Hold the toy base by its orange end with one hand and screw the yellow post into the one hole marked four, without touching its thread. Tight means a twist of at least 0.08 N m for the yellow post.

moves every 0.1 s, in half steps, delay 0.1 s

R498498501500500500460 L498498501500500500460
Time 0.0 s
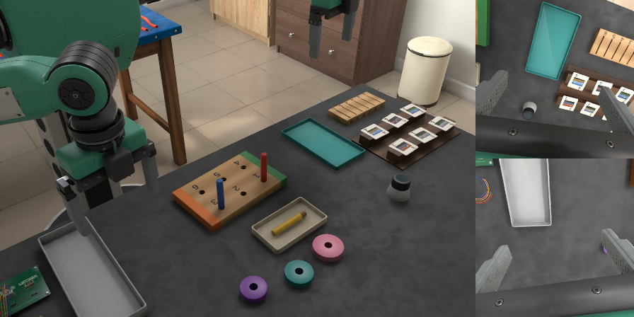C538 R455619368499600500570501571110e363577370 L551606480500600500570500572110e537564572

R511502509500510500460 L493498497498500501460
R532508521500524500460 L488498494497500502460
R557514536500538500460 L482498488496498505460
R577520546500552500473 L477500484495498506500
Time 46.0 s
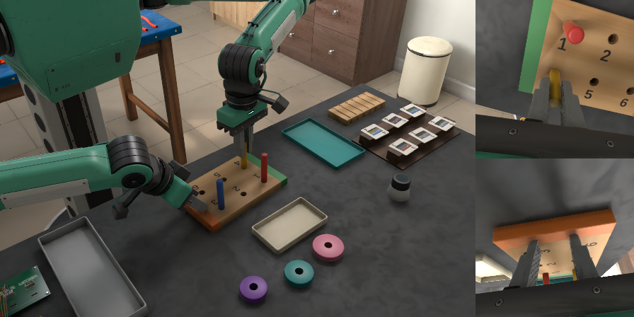C538 R477664419543582539432500574036e364613372 L502654449500600500427500432013e537585534

L497500502500550500500
L498500501500530500500
L498500501500512500500
hold
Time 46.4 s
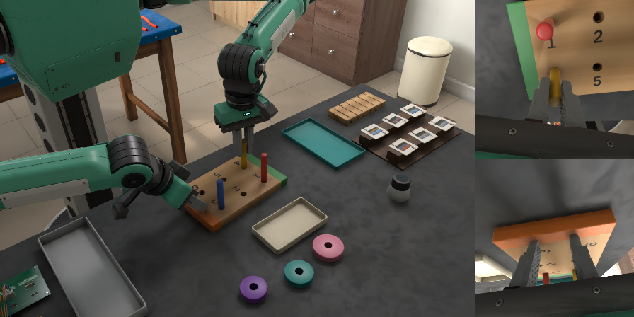C538 R477664419543582539432500574036e364612372 L502654449500600500409500458013e537585534

hold
L498500501500502500531
hold
hold
L500498500
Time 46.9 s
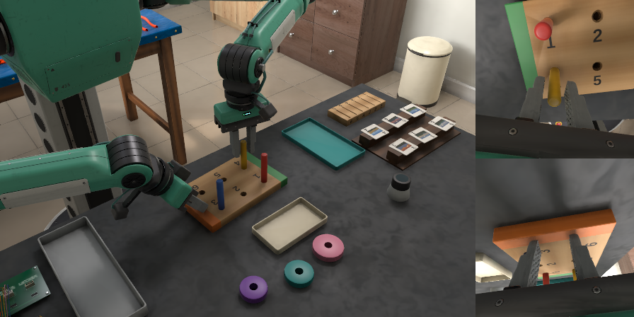C538 R477664419543582539432500574036e364613372 L502654449500600500409500458044e537585534

R496506501 L500492500
R489490495 L500472500
R482470488 L500448503
R473442480 L501424504
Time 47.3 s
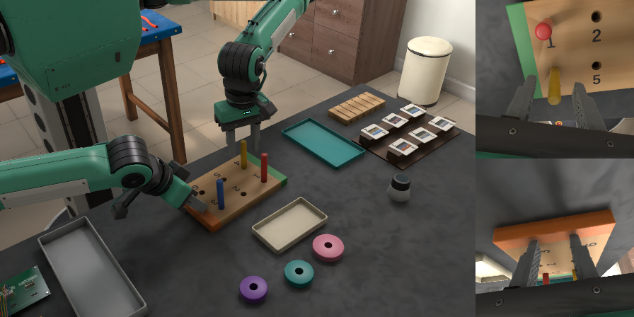C538 R476662418542582539432500574036e362611372 L502650449500600500409500458044e537582534

R467430474 L503412508e498456511
R464428469 L511412516e498454518
R463436472 L517422525
R472452478 L518446526
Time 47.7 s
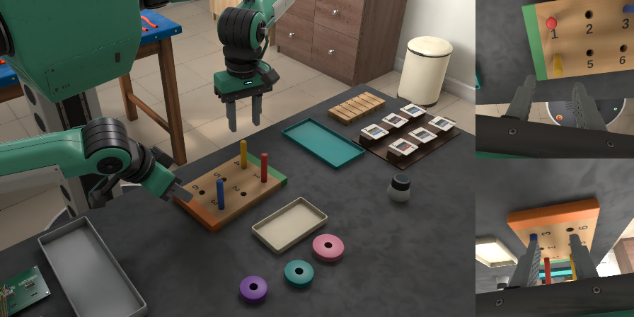C538 R469648411543582538432501574036e354604370 L504632451500600500409500458044e537573539

R484472487 L516470523
R494486495 L511488512
L502496503
hold
